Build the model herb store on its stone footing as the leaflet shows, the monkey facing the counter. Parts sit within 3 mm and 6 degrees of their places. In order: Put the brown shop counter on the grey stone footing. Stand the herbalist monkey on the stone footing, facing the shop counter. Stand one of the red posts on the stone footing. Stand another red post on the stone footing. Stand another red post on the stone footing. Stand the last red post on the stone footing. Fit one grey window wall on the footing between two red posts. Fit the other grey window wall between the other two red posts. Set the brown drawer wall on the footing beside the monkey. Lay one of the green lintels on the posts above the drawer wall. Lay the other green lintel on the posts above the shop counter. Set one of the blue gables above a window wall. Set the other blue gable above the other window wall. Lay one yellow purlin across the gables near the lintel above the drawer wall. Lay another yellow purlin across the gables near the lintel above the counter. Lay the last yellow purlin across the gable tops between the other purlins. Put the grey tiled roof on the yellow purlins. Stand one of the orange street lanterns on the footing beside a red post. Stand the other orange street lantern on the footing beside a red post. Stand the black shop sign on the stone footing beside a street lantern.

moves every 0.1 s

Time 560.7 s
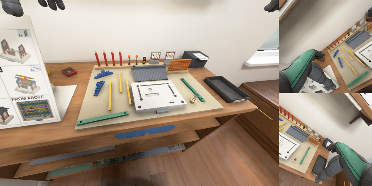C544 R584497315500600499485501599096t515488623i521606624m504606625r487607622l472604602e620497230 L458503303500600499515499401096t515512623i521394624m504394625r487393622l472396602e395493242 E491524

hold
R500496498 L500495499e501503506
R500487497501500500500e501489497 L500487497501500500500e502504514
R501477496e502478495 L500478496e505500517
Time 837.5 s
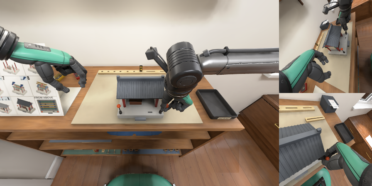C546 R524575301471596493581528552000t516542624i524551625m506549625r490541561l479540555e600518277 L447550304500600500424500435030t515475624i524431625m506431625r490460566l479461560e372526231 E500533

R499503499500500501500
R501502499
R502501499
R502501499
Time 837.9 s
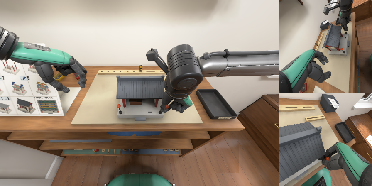C546 R524576301471595493580528552000t516542624i524551625m506549625r490541561l479540555e601519277 L447550304500600500424500435030t515475624i524431625m506431625r490460566l479461560e372526231 E500533

R502501498
R502501498
R501501499
R499501501500500499500
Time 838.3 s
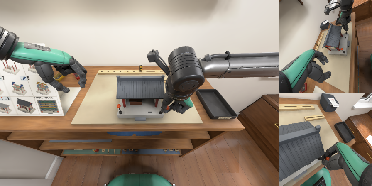C546 R524577300471595493580528552000t516542624i524551625m506549625r490541561l479540555e601519276 L447550304500600500424500435030t515475624i524431625m506431625r490460566l479461560e372526231 E500533

R497501502501500497500
R495501503502500496500
R494501503502501497500
R495501503502501497500
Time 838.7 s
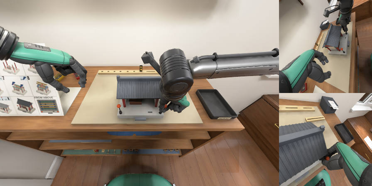C546 R523577302475597496582523552000t516542624i524551625m506549625r490541561l479540555e598518279 L447550304500600500424500435030t515475624i524431625m506431625r490460566l479461560e372526231 E500533

R495501503502500496500
R496502503
R497503502501500498500m500498500
R498504501
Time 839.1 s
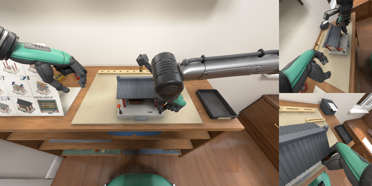C546 R521579303479598497583519553000t516542624i524551625m506548625r490541561l479540555e594518282 L447550304500600500424500435030t515475624i524431625m506431625r490460566l479461560e372526231 E500533

hold
hold
hold
Rt500502500i500498500
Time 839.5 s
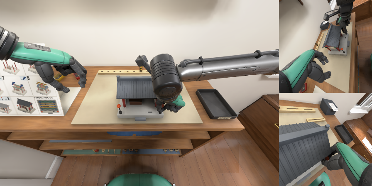C546 R521579303479598498583519553000t516541624i524551625m506548625r490541561l479540555e593518282 L447550304500600500424500435030t515475624i524431625m506431625r490460566l479461560e372526231 E500533

Rt500501500i500499500m500500499
Rt500499500i500501500m500501500
Rt500499499i499501499m500503500
Rt499498500i500504501m500504501
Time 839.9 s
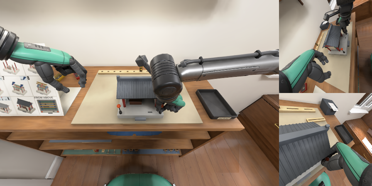C546 R521579303479598498583519553000t516539624i523551626m506548624r490541561l479540555e593518282 L447550304500600500424500435030t515475624i524431625m506431625r490460566l479461560e372526231 E500533

Rt499498500i500501499m500505501
Rt499492500i501511499m500514501r500500502l500500502
Rt499489499i501516499m500516500r500499503
Ri500515499m500514500r500499503
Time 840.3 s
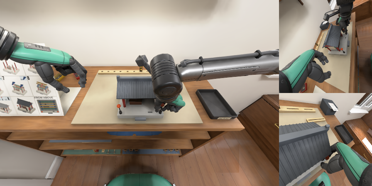C546 R521579303479598498583519553017t515530624i524562625m506563624r490540563l479540557e593518282 L447550304500600500424500435030t515475624i524431625m506431625r490460566l479461560e372526231 E500533

Rt500498500i500505500m500504501r500500502l500500502
Rm500499501r500500502
hold
Rl500499501
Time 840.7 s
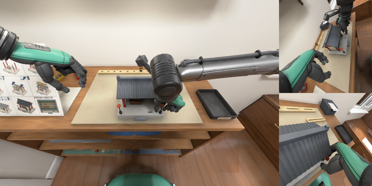C546 R521579303479598498583519553019t515530624i524564625m506564625r490540565l479540559e593518282 L447550304500600500424500435030t515475624i524431625m506431625r490460566l479461560e372526231 E500533

hold
hold
hold
hold
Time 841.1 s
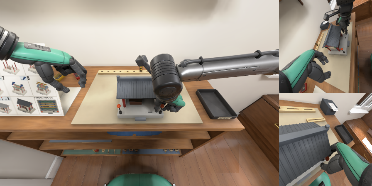C546 R521579303479598498583519553019t515530624i524564625m506564625r490540566l478539559e593518282 L447550304500600500424500435030t515475624i524431625m506431625r490460566l479461560e372526231 E500533

hold
hold
hold
hold
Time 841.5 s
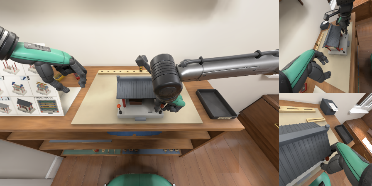C546 R521579303479598498583519553019t515530624i524564625m506564625r490540566l478539559e593518282 L447550304500600500424500435030t515475624i524431625m506431625r490460566l479461560e372526231 E500533

Lt500505501i500494501m500505498
Lt500516502i497481502m499517485
Lt500526501i496471500m499523468
Lt500528499i493475498m500518459
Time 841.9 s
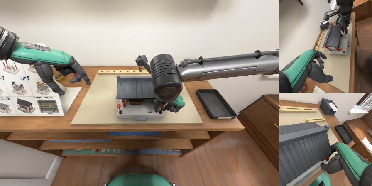C546 R521579303479598498583519553019t515530624i524564625m506564625r490540566l478539559e593518282 L447550304500600500424500435051t515496626i520406627m505453600r490460566l479461560e372526231 E500533

Lt500522497i494483496m501508468
Lm501502486
Lm500501494
Lm500500497
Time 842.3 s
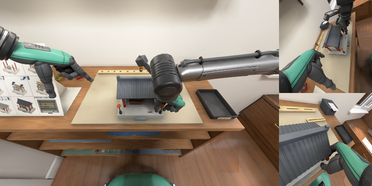C546 R521579303479598498583519553019t515530624i524564625m506564625r490540566l478539559e593518282 L447550304500600500424500435070t515512623i515398625m506457576r490460566l479461560e372526231 E500533

R502499498 L501499501t500497501i499503501
R506497491e505495495 L506498508502502501500t500492501i499509500
R512494485t500496500i500504500m500504500 L513497517503505503500t500486501i500511500
R521491487t500494500i500505500m500506500 L522499528505508505500t500487500i500509499e511476532
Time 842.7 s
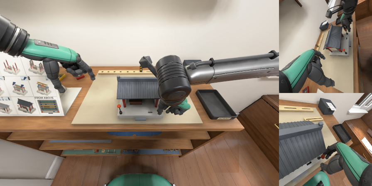C546 R525578299479598498583519553023t515528624i524566625m506566625r490540566l478539559e596517280 L450550310497600503421500438053t515501624i515409625m506457575r490460566l479461560e373523236 E500533

R530488495t500495500 L528503536507510505500t500489500i500510500e516472537
R534486513500498499500 L530506541508511505500t500488500i500512500
R532487527500495499500i500501500 L530507542508511505500t500486500i500512500
R523491528500490499500 L529509542509511504500t500488500i500512500
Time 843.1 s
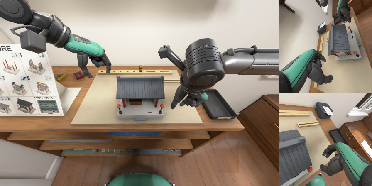C546 R538572305480598497580519557030t515524624i524569625m506570625r490540566l478539559e607517270 L462552327491599514413499452031t515485624i515423625m506457575r490460566l479461560e381512252 E500533

R515494521501484498500 L529510541509511503500t500490500i500505500
R510496516501481498500 L529511541509511503500t500502500i500501500e527494535
R508497514501481498500 L529511541509511503500t501498499i501505499m500500498r500500499l500500499e529494533
R508497512502481498500 L529511541509510503500t500499500i500503500m500499500r500500501l499500500
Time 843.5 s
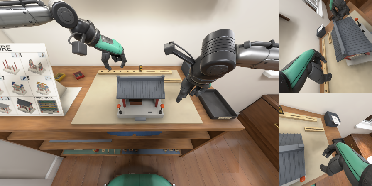C546 R542571312484598492563516576030t515524624i524569625m506570625r490540566l478539559e613519264 L475557345490596527406500466023t515481624i515429625m506457573r490460565l479461559e393509268 E500533

R507497511502481499500 L529512541509510503500t500498500i500502500r499500500l499500500
R506498510501481499500 L529513541510510502500t500496500i500503500m500500499r500500498l500500499
R506498511501481499500 L528513541510511502500t500499500i500501500m500500501r500500501l501500500
R505498510502481499500 L527514541510511502500t500496499i500504499m500500499r500500499l501500499
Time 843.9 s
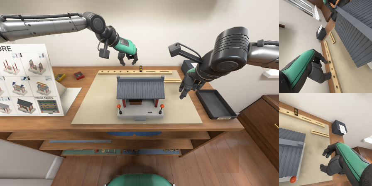C546 R545570317488599490539514591030t515524624i524569625m506570625r490540566l478539559e617521259 L487562363491591541402499481020t515478624i515430625m506456574r490460565l479461559e406513280 E500533

R505498509502481499500 L528515541509510501500t500499500i500498500m500500501r500500501l500500501e536517524
R505497509502481499500e507501488 L528516540509510500500l500500501e537519521
R505498509502481499500 L526516538509510500500
R505498509502481499500 L521517533508508500500
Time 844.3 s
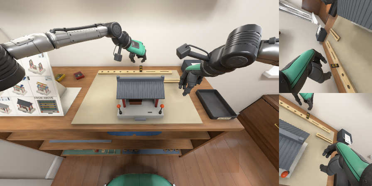C546 R547570320493599489512512599030t515524624i524569625m506570625r490540566l478539559e619522254 L499569380498586552400500495020t515477624i516429625m506456574r490460566l479461560e422521290 E500533

R505499508502481499500 L516518525506506500500
R504498508502481499500 L509517514504503500500
R504498508502481499500 L502514505
R504498507502481500500 L499507501
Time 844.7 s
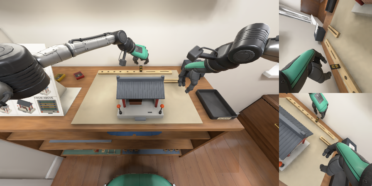C546 R549569324497599490484509598030t515524624i524569625m506570625r490540566l478539559e621524251 L502575385499583555400500499020t515477624i516429625m506456574r490460566l479461560e430528293 E500533

R504498507502481500500
R505498508502481500500
R505499508502481500500
R504500507502481500500
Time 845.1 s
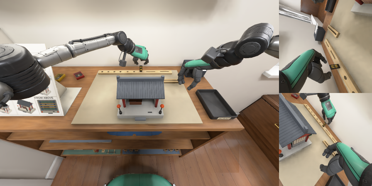C546 R551569328499600492458507590030t515524624i524569625m506570625r490540566l478539559e622526250 L502576385499583556400500499020t515477624i516429625m506456574r490460566l479461560e430529293 E500533

R504499507502481500500
R504499507502481500500
R504499507502481500500e500498501
R504500507502481500500
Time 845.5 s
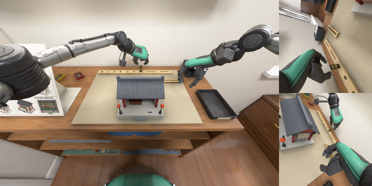C546 R553568331501600495434505575030t515524624i524569625m506570625r490540566l478539559e622526250 L502576385499583556400500499020t515477624i516429625m506456574r490460566l479461560e430529293 E500533

R504499507502481501500
R504500507502481501500
R504500507502481501500
R504500506502481500500
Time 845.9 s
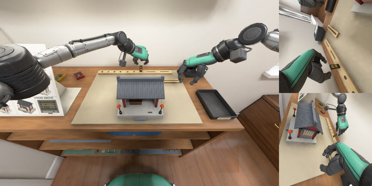C546 R554569334500600497416502554030t515524624i524569625m506570625r490540566l478539559e620527253 L502576385499583556400500499020t515477624i516429625m506456574r490460566l479461560e430529293 E500533

R504501506502481500500
R503501506502481501500
R503501506501481501500
R503501506501483501500
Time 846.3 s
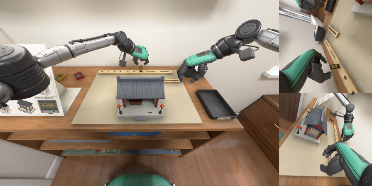C546 R556569337500600499404500529030t515524624i524569625m506570625r490540566l478539559e618528258 L502576385499583556400500499020t515477624i516429625m506456574r490460566l479461560e430529293 E500533

R503502505501487501500
R502503503501491501500e496499507
R501503502500494500500
hold
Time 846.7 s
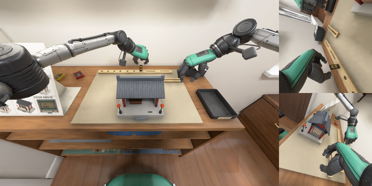C546 R556570338499600500401499516030t515524624i524569625m506570625r490540566l478539559e616527261 L502575385499583556400500499020t515477624i516429625m506456574r490460566l479461560e430528293 E500533

R500500500
hold
hold
L499506500
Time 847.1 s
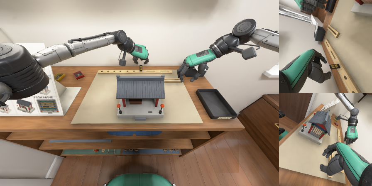C546 R557570338499600500401499516030t515524624i524569625m506570625r490540566l478539559e616527262 L502575385500583556400500499020t515477624i516429625m506456574r490460566l479461560e430528293 E500533

L499512500
L499515500
L500514500500499500500
L500512500e502502500
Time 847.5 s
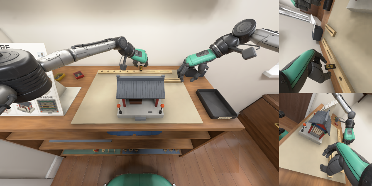C546 R557570338499600500401499517030t515524624i524569625m506570625r490540566l478539559e616527262 L502581385499583555400500498020t515477624i516429625m506456574r490460566l479461560e430531293 E500533

L500510499
hold
L500503499
hold
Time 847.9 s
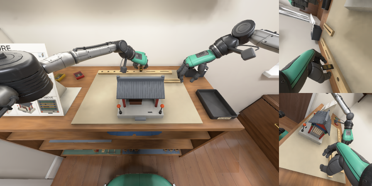C546 R557570338499600500401499517030t515524624i524569625m506570625r490540566l478539559e616527262 L502584385499583556400500498020t515477624i516429625m506456574r490460566l479461560e430532293 E500533

Lt500496500i500504500
hold
Lt500496500i500504500
Lt500497500i500504500
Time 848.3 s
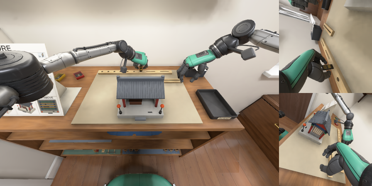C546 R557570338499600500401499517030t515524624i524569625m506570625r490540566l478539559e616527262 L502584385499583555400500498014t515473624i516433625m506456574r490460566l479461560e430532293 E500533

Lt500497500i500504500
Lt500497500i500504500
Lt500497500i500504500
Lt500497500i500504500
